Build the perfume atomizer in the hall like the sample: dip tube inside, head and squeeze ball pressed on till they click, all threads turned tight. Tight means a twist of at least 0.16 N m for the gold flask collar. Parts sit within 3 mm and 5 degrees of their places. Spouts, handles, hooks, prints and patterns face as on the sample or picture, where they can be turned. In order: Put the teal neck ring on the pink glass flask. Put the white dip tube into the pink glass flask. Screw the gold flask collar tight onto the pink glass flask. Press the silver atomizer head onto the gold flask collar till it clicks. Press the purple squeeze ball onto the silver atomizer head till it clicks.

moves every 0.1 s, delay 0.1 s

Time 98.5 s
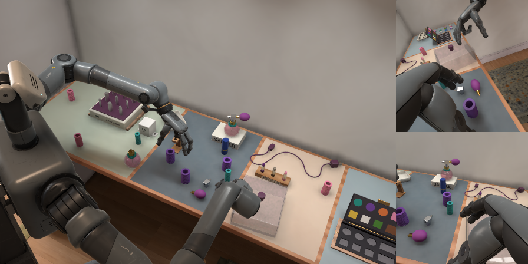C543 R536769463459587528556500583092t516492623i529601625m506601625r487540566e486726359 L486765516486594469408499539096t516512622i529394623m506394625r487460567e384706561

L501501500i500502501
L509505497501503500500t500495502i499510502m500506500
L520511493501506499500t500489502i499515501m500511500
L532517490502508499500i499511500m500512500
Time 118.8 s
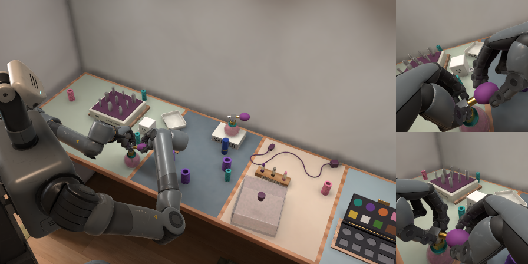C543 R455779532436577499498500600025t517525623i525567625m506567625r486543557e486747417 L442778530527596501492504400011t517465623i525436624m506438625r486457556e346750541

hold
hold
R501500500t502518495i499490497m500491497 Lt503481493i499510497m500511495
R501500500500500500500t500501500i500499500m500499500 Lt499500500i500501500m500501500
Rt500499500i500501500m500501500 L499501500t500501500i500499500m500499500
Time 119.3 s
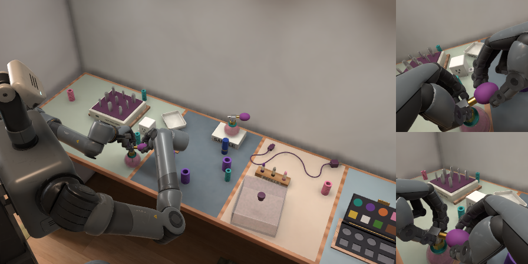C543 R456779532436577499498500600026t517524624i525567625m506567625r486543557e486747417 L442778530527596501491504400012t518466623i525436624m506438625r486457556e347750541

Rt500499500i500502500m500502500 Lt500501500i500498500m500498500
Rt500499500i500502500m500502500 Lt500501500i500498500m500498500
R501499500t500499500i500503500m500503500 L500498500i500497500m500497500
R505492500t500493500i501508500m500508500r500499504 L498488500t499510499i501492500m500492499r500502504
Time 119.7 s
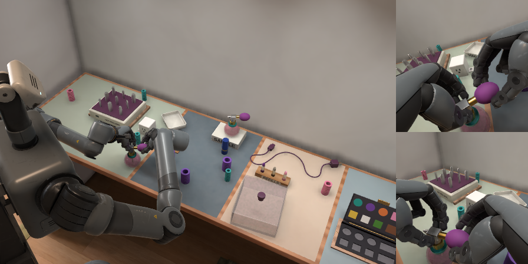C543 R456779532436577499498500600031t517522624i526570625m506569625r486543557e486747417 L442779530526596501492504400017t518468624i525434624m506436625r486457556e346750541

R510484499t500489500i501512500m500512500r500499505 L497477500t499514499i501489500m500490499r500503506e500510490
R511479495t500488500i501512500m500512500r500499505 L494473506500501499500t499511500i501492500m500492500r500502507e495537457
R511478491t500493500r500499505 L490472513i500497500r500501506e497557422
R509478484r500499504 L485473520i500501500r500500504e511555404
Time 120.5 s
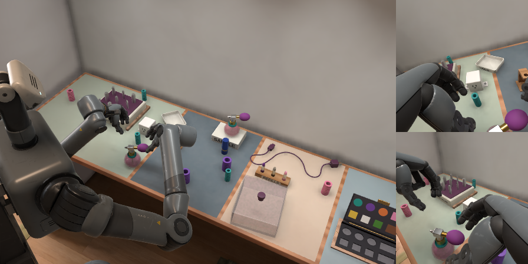C543 R463762521436577499499500600058t517509624i527584625m506584625r487541566e491742409 L433759542527596500491502400040t516481623i526425624m506425625r487460566e356775494

R504484480 L495494507e519500480
R502490487 Le506499495
R500495494
hold
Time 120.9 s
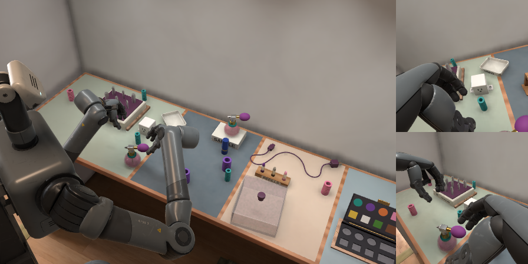C543 R465756513436577499499500600058t517509624i527584625m506584625r487541567e493740401 L431757544526596501491503400040t516481623i526425624m506425625r487460567e366776483

hold
hold
L500499500
hold
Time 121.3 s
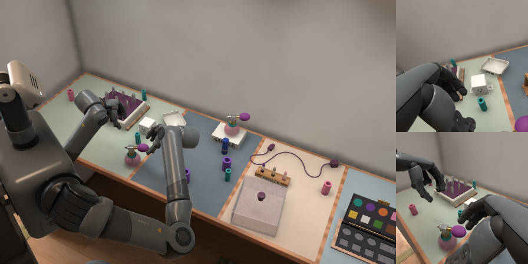C543 R465756513436577499498500600058t517509624i527584625m506584625r487541567e493740401 L431757544526596501491504400040t516481623i526425624m506425625r487460567e366776483

hold
hold
hold
hold
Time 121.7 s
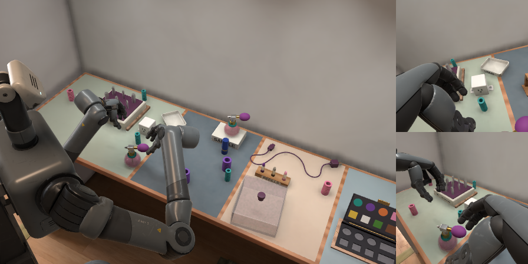C543 R465756513436577499498500600058t517509624i527584625m506584625r487541567e493740401 L431757544526596501491504400040t516481623i526425624m506425625r487460567e366776483

done
